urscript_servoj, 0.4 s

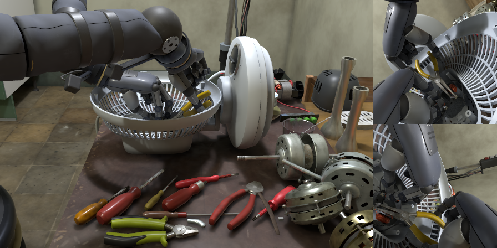R joints 77 11 -80 52 102 -44 -77, 711 38 104, 49 11 -87, -10 99 7, 34, tips 15 12 124, 15 79 126, 6 45 63, -10 43 56, -22 41 51. L joints 91 18 -123 97 -161 68 -67, 627 51 50, 39 5 -92, -92 1 -39, 0, tips 14 -40 123, 23 -48 125, 6 -57 125, -10 -41 60, -22 -40 54. Torso joints 350. Camera 666 -646 396, 3 89 -45, 100 -2 2
servoj([1.3371, 0.1940, -1.3900, 0.9029, 1.7759, -0.7735, -1.3430]) # right
rq_move(164) # right
set_thumb([0.015, 0.012, 0.124]) # right
set_index([0.015, 0.079, 0.126]) # right
set_middle([0.006, 0.045, 0.063]) # right
set_ring([-0.010, 0.043, 0.056]) # right
set_little([-0.022, 0.041, 0.051]) # right
servoj([1.5845, 0.3148, -2.1427, 1.6921, -2.8100, 1.1921, -1.1758]) # left
rq_move(255) # left
set_thumb([0.014, -0.040, 0.123]) # left
set_index([0.023, -0.048, 0.125]) # left
set_middle([0.006, -0.057, 0.125]) # left
set_ring([-0.010, -0.041, 0.060]) # left
set_little([-0.022, -0.040, 0.054]) # left
set_torso([0.350])

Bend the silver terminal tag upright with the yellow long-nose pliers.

servoj([1.3094, 0.2008, -1.3412, 0.8864, 1.8229, -0.7860, -1.4237]) # right
rq_move(203) # right
set_thumb([0.016, 0.037, 0.120]) # right
set_index([0.018, 0.052, 0.120]) # right
set_ring([-0.011, 0.043, 0.055]) # right
set_little([-0.021, 0.041, 0.051]) # right
servoj([1.5656, 0.3107, -2.1510, 1.6718, -2.8056, 1.1731, -1.1756]) # left
set_thumb([0.016, -0.041, 0.122]) # left
set_index([0.022, -0.046, 0.124]) # left
set_middle([0.006, -0.051, 0.124]) # left
set_little([-0.021, -0.040, 0.054]) # left
